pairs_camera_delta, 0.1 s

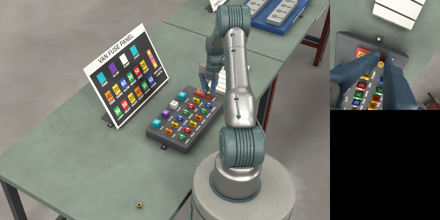R 206 -80 1995, -1 74 67, 88 32 -35, 14. Base. Camera 1346, 0 -74 -67

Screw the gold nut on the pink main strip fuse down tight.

position x=+1 y=+5 z=-3 rotation rx=-0.2 ry=+20.1 rz=+18.0 grip=-1 | base forward=+0 left=+0 turn_left=+0.0
